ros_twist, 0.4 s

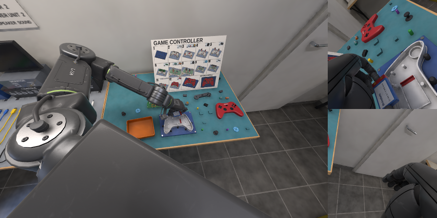R 350 -456 290, 0 0 -100, 100 0 0, 81, tips 13 -10 103, 18 89 104, 3 89 105, -11 90 102, -24 88 86. L 396 108 48, 1 1 -100, -69 73 0, 27, tips 13 -12 91, 13 -66 91, 5 -37 57, -8 -35 51, -18 -33 46. Base. Head 29 59. Camera 112 32 570, 45 25 -85, 48 -88 0

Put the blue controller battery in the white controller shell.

right_twist: {linear: {x: 0.000, y: 0.000, z: 0.000}, angular: {x: 0.00, y: 0.00, z: 0.00}}
right_gripper: {position: 0.081}
right_thumb: {thumb_x: 0.000, thumb_y: 0.000, thumb_z: 0.000}
right_index: {index_x: 0.000, index_y: 0.000, index_z: 0.000}
right_middle: {middle_x: 0.000, middle_y: 0.000, middle_z: 0.000}
right_ring: {ring_x: 0.000, ring_y: 0.000, ring_z: 0.000}
right_little: {little_x: 0.000, little_y: 0.000, little_z: 0.000}
left_twist: {linear: {x: -0.027, y: -0.017, z: -0.053}, angular: {x: 0.00, y: 0.00, z: -0.14}}
left_gripper: {position: 0.012}
left_thumb: {thumb_x: 0.000, thumb_y: 0.000, thumb_z: 0.000}
left_index: {index_x: 0.000, index_y: 0.000, index_z: 0.000}
left_middle: {middle_x: 0.000, middle_y: 0.000, middle_z: 0.000}
left_ring: {ring_x: 0.000, ring_y: 0.000, ring_z: 0.000}
left_little: {little_x: 0.000, little_y: 0.000, little_z: 0.000}
cmd_vel: {linear: {x: 0.000, y: 0.000}, angular: {z: 0.000}}
head: {pan: 0.00, tilt: 0.00}
